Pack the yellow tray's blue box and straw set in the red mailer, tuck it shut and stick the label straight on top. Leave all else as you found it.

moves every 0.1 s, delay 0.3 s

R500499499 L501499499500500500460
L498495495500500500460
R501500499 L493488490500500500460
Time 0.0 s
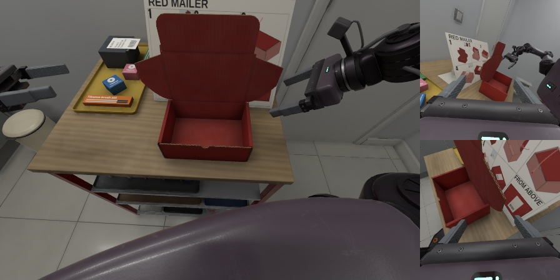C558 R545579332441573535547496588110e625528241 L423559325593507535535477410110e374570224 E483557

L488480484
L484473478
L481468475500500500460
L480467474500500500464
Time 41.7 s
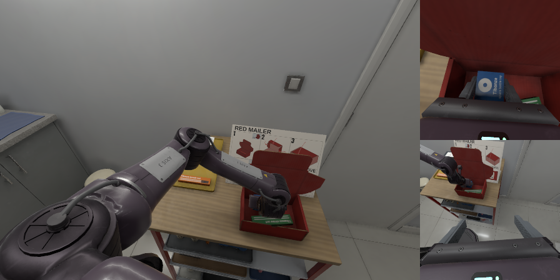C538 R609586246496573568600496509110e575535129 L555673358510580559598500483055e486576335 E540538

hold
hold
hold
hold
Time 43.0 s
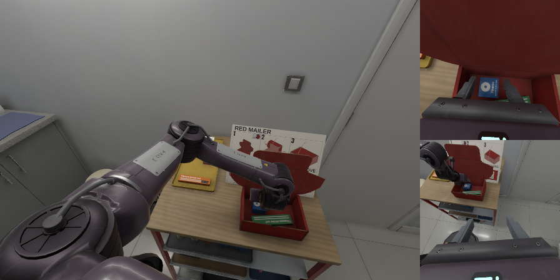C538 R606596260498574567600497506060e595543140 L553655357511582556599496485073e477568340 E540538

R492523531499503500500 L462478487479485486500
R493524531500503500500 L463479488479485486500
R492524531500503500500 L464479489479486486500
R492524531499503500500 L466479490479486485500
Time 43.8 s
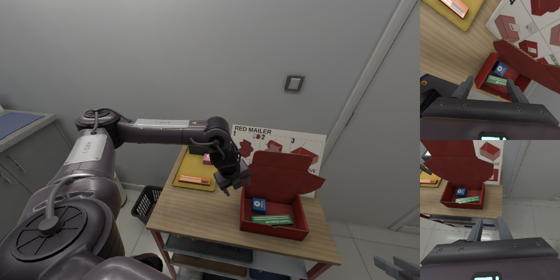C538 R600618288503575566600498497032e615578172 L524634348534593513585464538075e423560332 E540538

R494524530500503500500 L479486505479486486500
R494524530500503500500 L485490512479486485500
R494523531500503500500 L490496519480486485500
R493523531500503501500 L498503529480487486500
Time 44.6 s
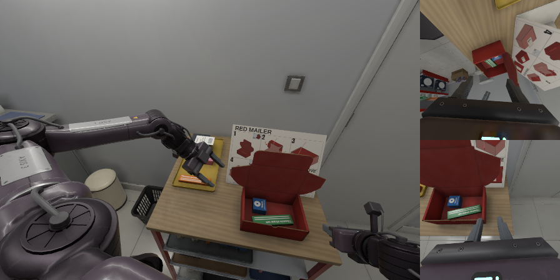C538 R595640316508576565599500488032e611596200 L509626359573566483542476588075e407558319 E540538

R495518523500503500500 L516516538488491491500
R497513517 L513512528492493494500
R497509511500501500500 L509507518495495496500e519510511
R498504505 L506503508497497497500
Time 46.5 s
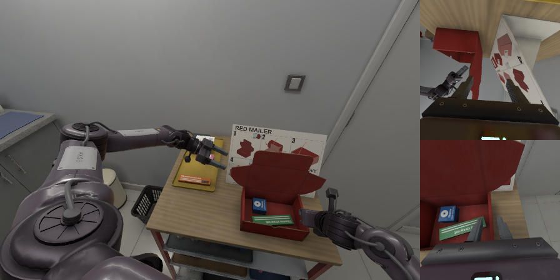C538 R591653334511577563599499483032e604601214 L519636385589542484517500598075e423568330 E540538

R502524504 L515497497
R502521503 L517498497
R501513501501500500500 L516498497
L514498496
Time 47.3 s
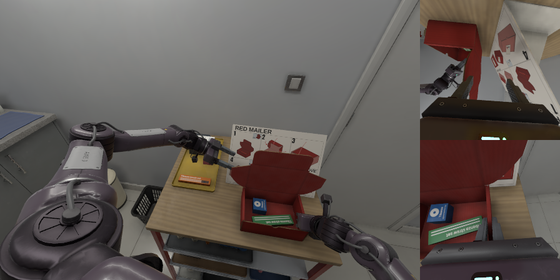C538 R592664336511577563599500483009e602603216 L529636384589542484517500598075e427570332 E540538

L500499473500499500500
L506499472
L513499473
L519499477
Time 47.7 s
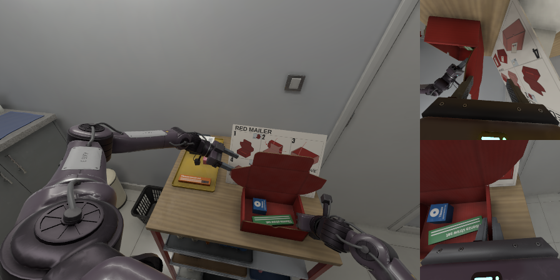C538 R592664336511577563599500483009e602603216 L530636377589542485517500599075e423569330 E540538

L525499481
L528499486
L529499494
L529499499
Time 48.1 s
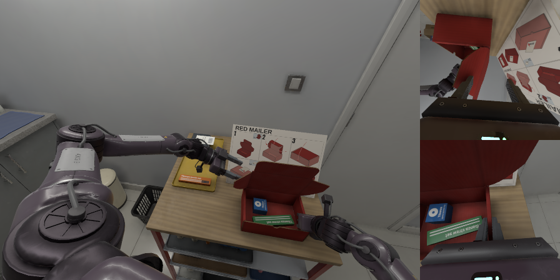C538 R593664336511577563599500483009e602603216 L536636368589542485517500599075e423569330 E540538

L524499499
L518499496
L510499496
hold
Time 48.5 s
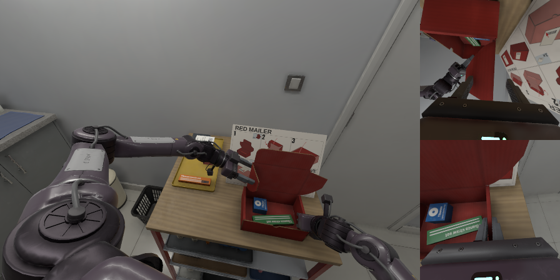C538 R592664336511577563598500483009e602603216 L548636366589542484517500599075e429573333 E540538

hold
L500499499500500500460
L500499499500500500460
L501499499500500500460
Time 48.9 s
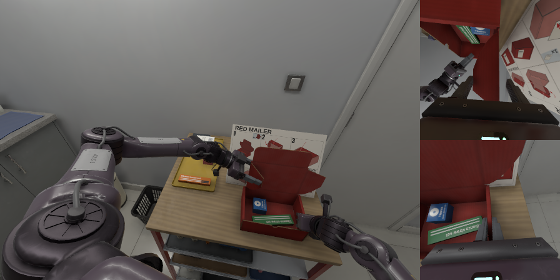C538 R592664336511577563598500483009e602603216 L551636365589542484517500599075e431573334 E540538

hold
L500499498500500500460
L500499499500500500460
L500499499500500500490
L500499499501499500490
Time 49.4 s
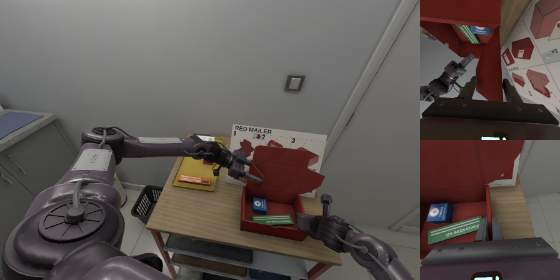C538 R592664336511577563598500483009e602603216 L551636365589542484517500599044e431573334 E540538

L500499498501499500490
L500499498500500500490
L500499499500500500491
L500499499500500500495
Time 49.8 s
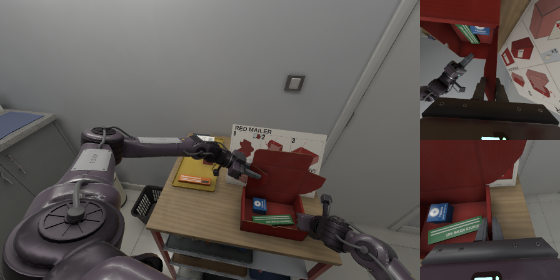C538 R592664336511576563598500483009e602603216 L551636365589542485517500599019e431573333 E540538

L500499498500500500495
L500499498500500500495
hold
hold
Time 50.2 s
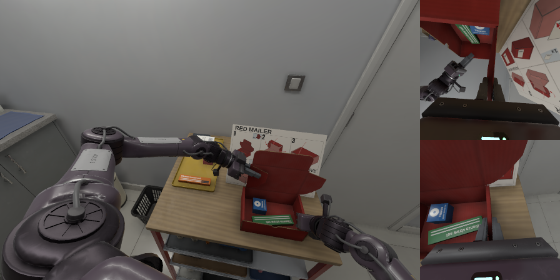C538 R592664336511577563599500483009e602603216 L551636365589542484517500598010e431573334 E540538

R500500498500500500519
hold
hold
hold
hold
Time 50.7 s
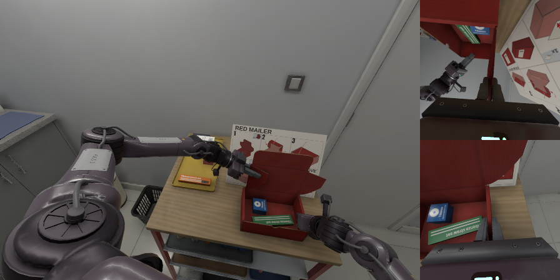C538 R592664336511577563599500483009e602603216 L551636365589542483518500598008e431573334 E540538

hold
R501496499
R500487498
R501475498501500500472
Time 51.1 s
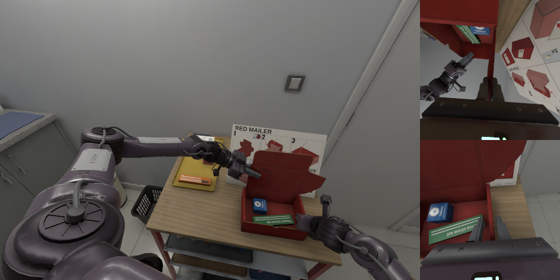C538 R592664336511577563599500483028e602603216 L551636365589542484517500598008e431573333 E540538

R506464501502497500500
R511456506503493500500
R517455512504489501500
R522457516505487501500
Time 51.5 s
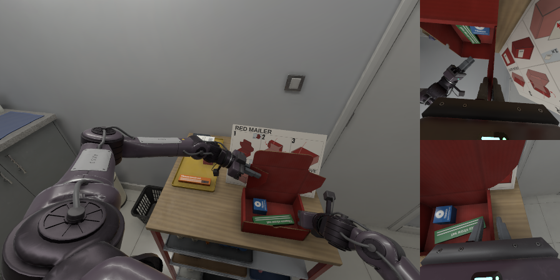C538 R593655336510576565599500485028e604601215 L551636365589542484517500598008e431573333 E540538

R524457518505486500500
R523458518506486500500
R522459520506486501500
R521463522506487501500
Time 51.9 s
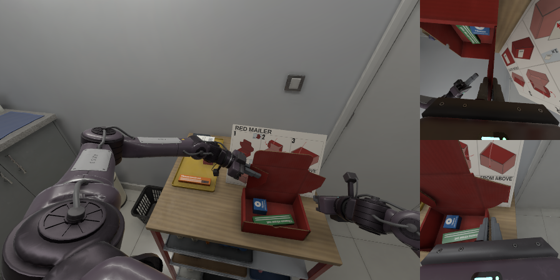C538 R601636343497571570600501503000e609592218 L551636365589542484517500598008e430573333 E540538

R514479527505489500500
R506499531503492500500
R498515529
R495523522
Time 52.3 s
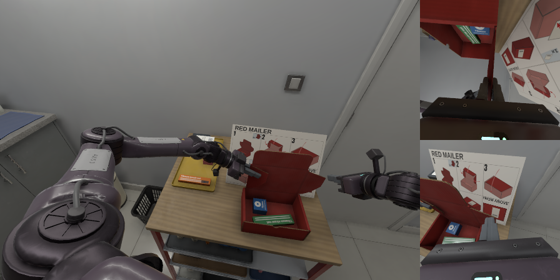C538 R610622354482565574597501523000e609582229 L551636365589542484517500599008e430573334 E540538

R496523512
R499518504
R500512499
R499506497
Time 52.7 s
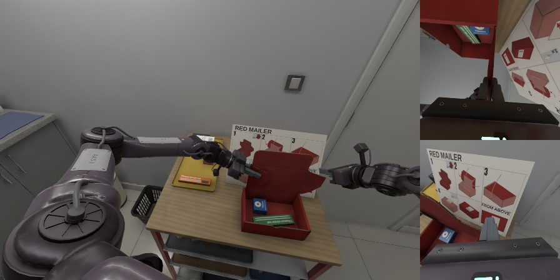C538 R609630365479564574596501526000e601579241 L551636364589542484517501599008e430573333 E540538

hold
L500500499
hold
hold
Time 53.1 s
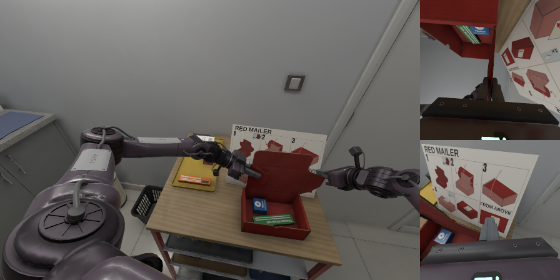C538 R609632366480564574597501526000e600580242 L551636365589542484517500599008e430573334 E540538

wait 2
R500507494500498499500
R500509490499497499500
R501510483499498499500
R501509477
R499510473
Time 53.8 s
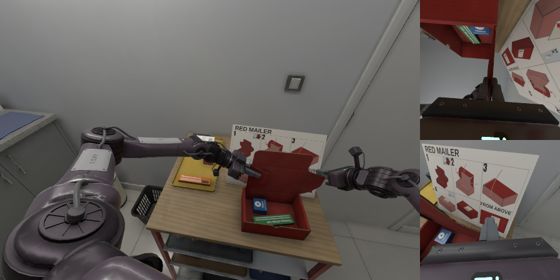C538 R609632365479563574596500528000e600580242 L551636365589542484517500598008e431573334 E540538

R496510472
R491507475
R489506479
R488505481
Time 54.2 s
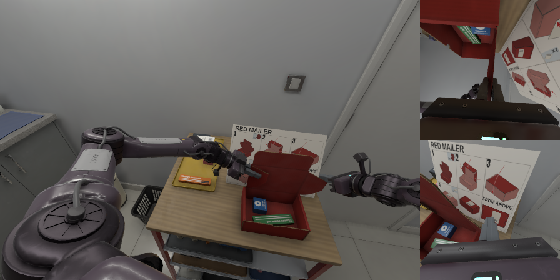C538 R609633357478564574596499529000e606585231 L551636365589542484518499598008e431573334 E540538

R486503483 L500499499499498501500
R484500486e500509490
R484499488e498509492
R484500489 L501499498501499501500
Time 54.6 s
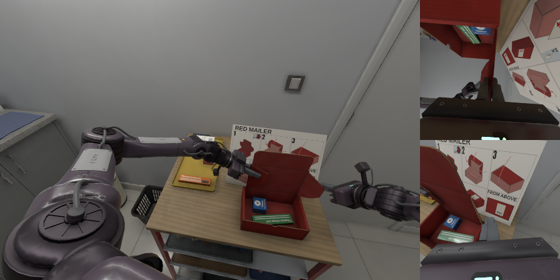C538 R604635349478564573596499529000e609589222 L551636365589542483518500598008e430573333 E540538

R485501490 L501499497503499500500
R485502491 L500500496505498500500
R485502492 L500500495506498500500
R485505490 L499500492509498499500
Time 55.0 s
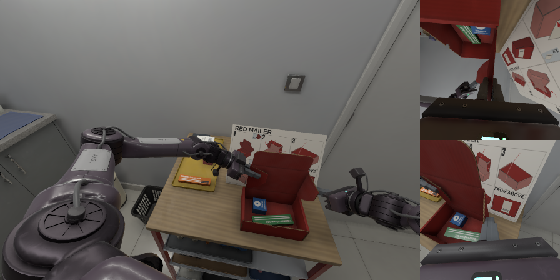C538 R597635345479564574596499529000e608593218 L551636364589542484519499598008e430573333 E540538

R487507488 L499501489513498499500
R489509487 L499502487515499499500e495498498
R491509489 L499503486515499498500e495497498
R494510489 L500504486515499498500
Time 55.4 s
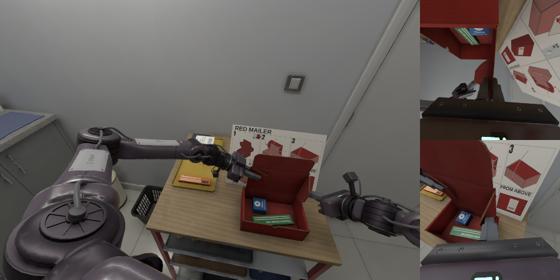C538 R591637341479564573596499529000e608595214 L550636361590542489518487598008e427573332 E540538

R498511488 L500505486515500498500
R499512489 L500505487515500498500
R499512490 L499506487515500498500
R499513490 L499507487515500498500
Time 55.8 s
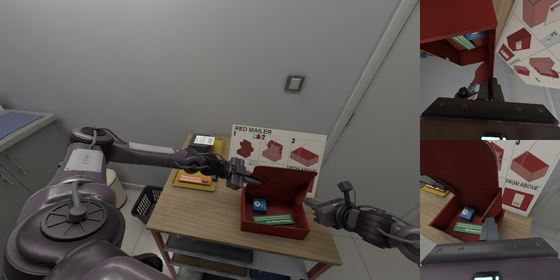C538 R588642337478564573596499529000e608597210 L550638357592540500516464592008e424572330 E540538

R499512491 L500507488514500499500
R499510493 L500506490511500499500
R501506495 L500505492508500499500
R510501492 L500504494505501499500
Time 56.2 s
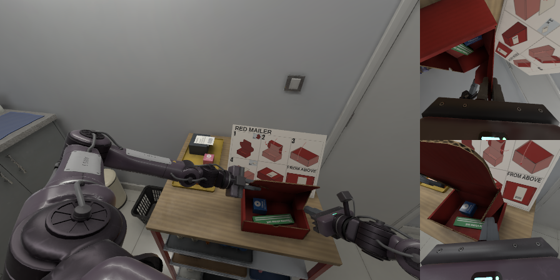C538 R588647333478564573596499529000e608599206 L549640352593536509514444582008e423573329 E540538

R519495486 L501503495504501500500
R522485475 L501503495505500500500
R518477467 L500504494505500499500
R506468467 L500504494505500499500
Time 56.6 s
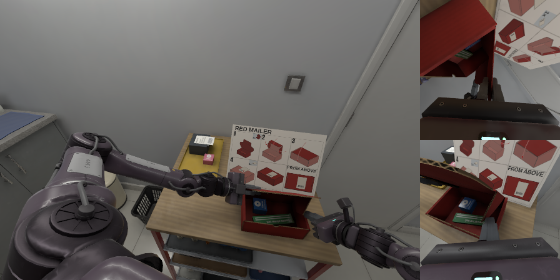C538 R591650330478564573596499529000e609598202 L549642350593534512513435575008e423575329 E540538

R493461472 L499504494506500499500
R482457482 L499504495506501499500
R474457491 L499504495505501499500
R465464501 L499504496505500500500
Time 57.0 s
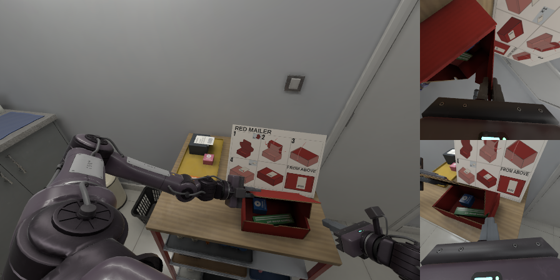C538 R595638318478564574596499529000e613592190 L549643349594531516512429569008e423576329 E540538

R458474507 L499503497504500500500
R452486512 L499503497503500499500
R450495515 L499502498503500499500
R450500517
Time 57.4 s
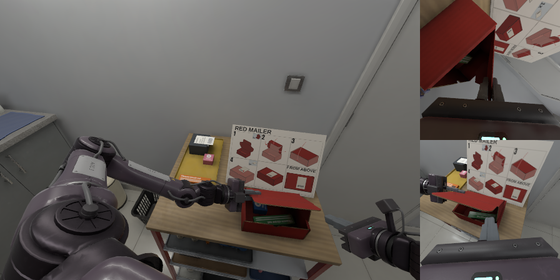C538 R583622315478564573596499529000e614589193 L549645347594529518512423563008e424578329 E540538

R452501516
R457506513
R464511510 L500500499
R473514505
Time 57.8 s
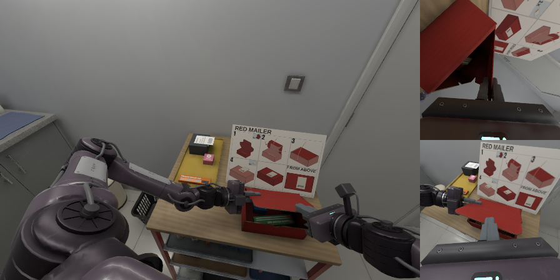C538 R561620322478564573596500529000e610594209 L549646346594528519512421560008e424579329 E540538

R482515500
R491515494
R496516488 L500500499
R498518486
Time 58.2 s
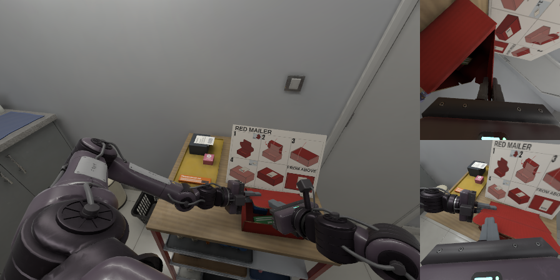C538 R547625326478564573596499529000e606599215 L549646346594528519512421560008e424579329 E540538

R499521488 L500498500499500500500
R499523491
R500524494
R501524499
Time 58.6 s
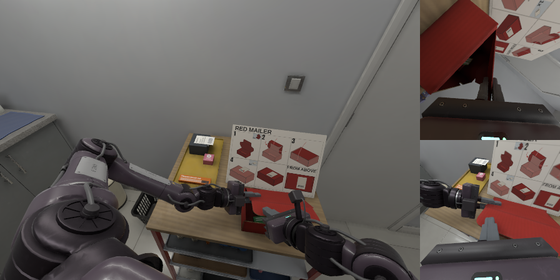C538 R545632322478564574596499529000e605602209 L549646346594528519512421560008e424579329 E540538

R502523502 L501497499
R502522505
R502521507
R503518510
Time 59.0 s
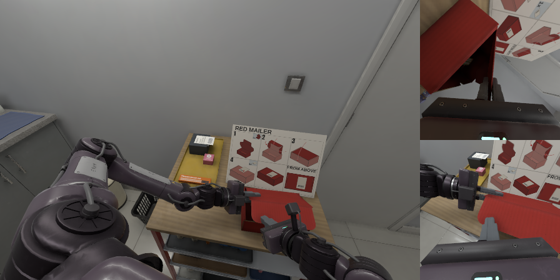C538 R545641322478564574596499529000e604604206 L549646346594529519512421560008e424579329 E540538

R503516511499500500500
R503513512
R503510512
R503507510
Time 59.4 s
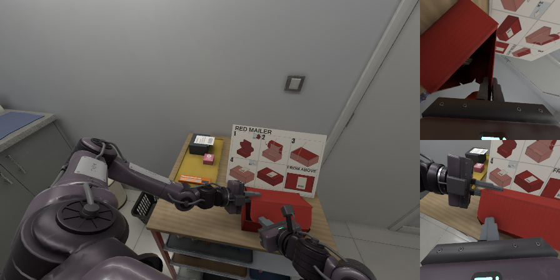C538 R546649326478564574596499529000e602606209 L549646347594529519512421560008e424579329 E540538

R502505507
R502503504
hold
R502501500
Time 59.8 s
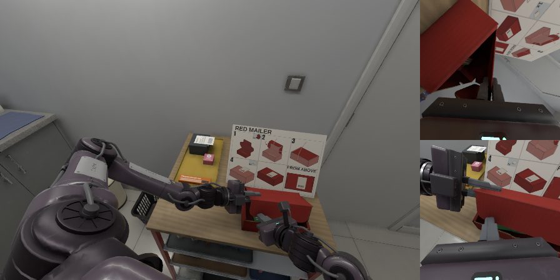C538 R546653331478564573596500529000e600607213 L549646347594529519512421560008e424579329 E540538

hold
hold
R503501503 L500501496502500499500
R504502505 L500503495504500499500
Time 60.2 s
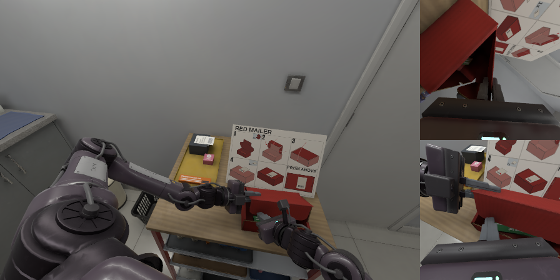C538 R546653332478564573596500529000e600607213 L549646347594529519512421560008e424579329 E540538

R503505503 L499505494506500499500
R502507500 L498507493508501499500
R501506497 L498508492509501499500
R501503497 L498509492509501499500
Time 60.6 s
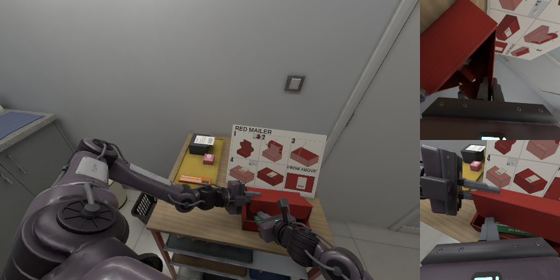C538 R547654333478565573596500529000e600607214 L549646346594527520511419557008e425580329 E540538

R501500497 L498510493508500499500
R501497496 L498511494508500499500
R500497495 L498510494508500500500
R501497493 L498509494507501500500
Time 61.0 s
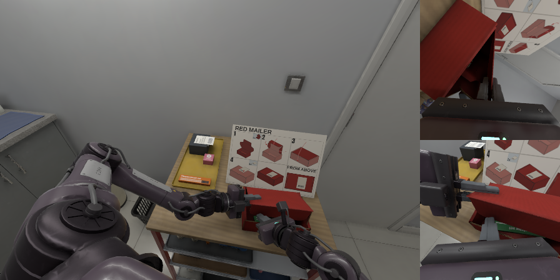C538 R547657332478565573596500529000e599607213 L549649345595521523509411546008e427584328 E540538

R503494486 L498507495504501500500
R506489479e507498481
R514476481
R522466488
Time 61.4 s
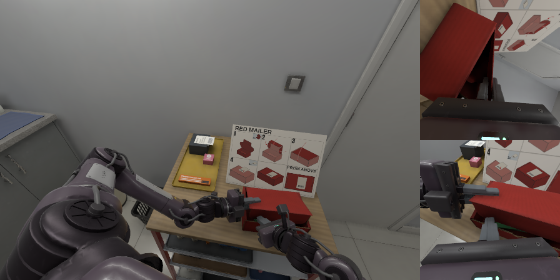C538 R547657329478565573596500529000e601607210 L549651344595517526507407536008e429587328 E540538

R529467505
R532478520
R527492527
R520504526
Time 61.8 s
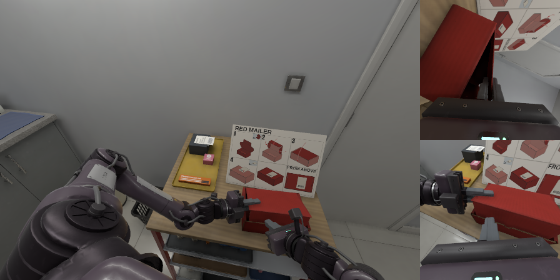C538 R554646324478564573596499529000e606602205 L549652344595517525508407536008e429587328 E540538

R512511520
R506513513 L499502499500500501520
R501508506
hold
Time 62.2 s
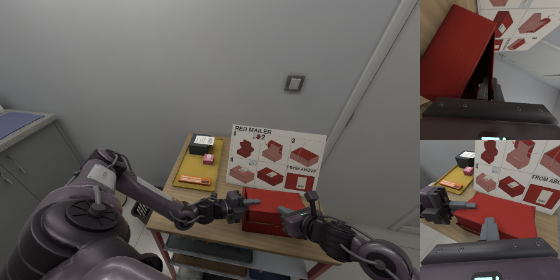C538 R565645335478565573596500529000e606600213 L548652343595517525508407536008e429587328 E540538

hold
R500501498 L500499499
hold
L499498498
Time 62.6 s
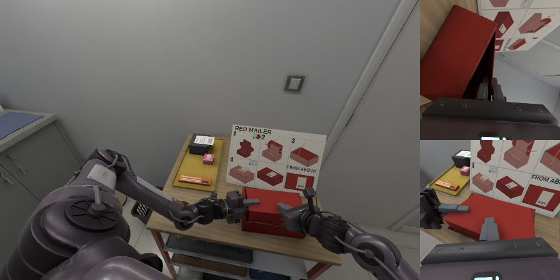C538 R565647338478564573596500529000e605601214 L548653343595518525508407535022e429587328 E540538

L490497496
L479496494
L470495492e484486497
L466494492
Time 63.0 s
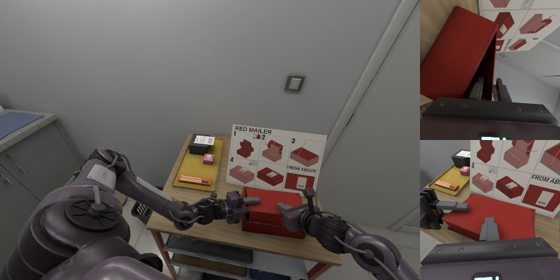C538 R565647338478564573596500529000e605601214 L547652343595518525508407536028e427586327 E540538

L472494493
L480496494
L489498496
L495499498
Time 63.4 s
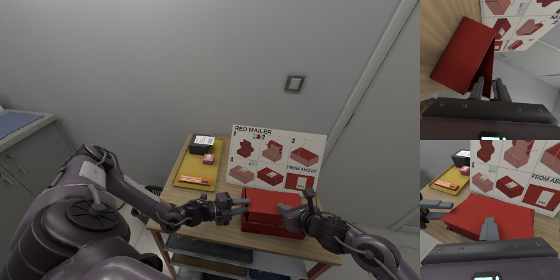C538 R565647338478564573596500529000e605601214 L535651340595518525509407536028e419580325 E540538

hold
hold
hold
hold
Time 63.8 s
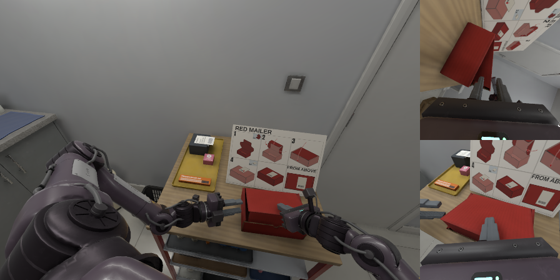C538 R566648338478564573596500529000e605601214 L530650339595518525508407536028e417578324 E540538

R499504495 L495495497
R498509492500499500500 L491491496
R497511491 L491487496
R497512491 L493485496
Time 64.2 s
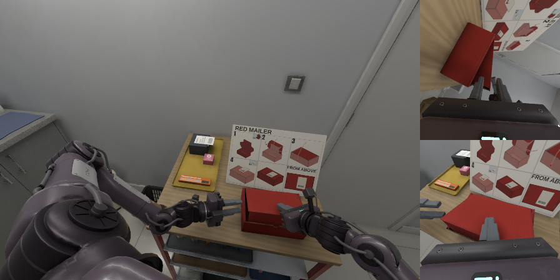C538 R565648337478564573596500529000e605601213 L529649339595518525508407536028e417577324 E540538

R498513492 L495485497
R499514494 L496487498
R500513496 L498492499
R500512497
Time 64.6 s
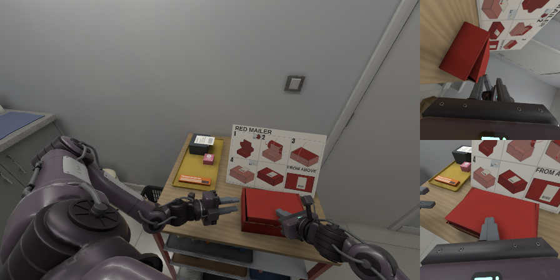C538 R564654334477564573595500530000e604603211 L526643338595518525508407536028e413572322 E540538

R500509498 L500499499
R500506498
R500503499
R500501498
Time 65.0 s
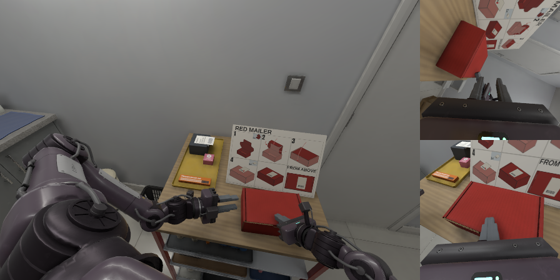C538 R564659333477564573595500530000e603604210 L525642338595518525508407536028e412571322 E540538

R500493498
R501485499
R501480500
R500482499
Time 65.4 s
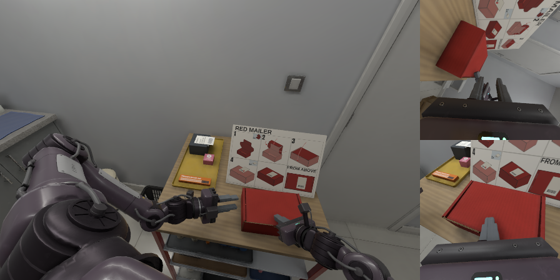C538 R564658333477565573595500530000e604604210 L525641338595518525508407536028e412571322 E540538

R499488498
R500494498
hold
hold
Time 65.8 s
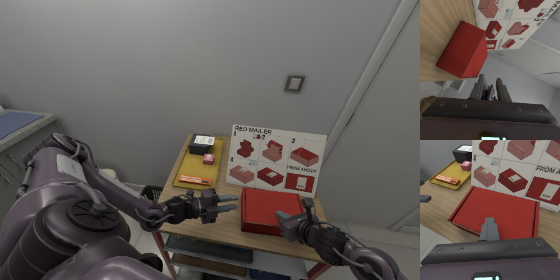C538 R564652333477564573595500530000e605602210 L525641338595518525508407536028e411571322 E540538

R500499499
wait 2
L497500511501496501503
L494502526501491502500
R500499499 L491503539502487503500
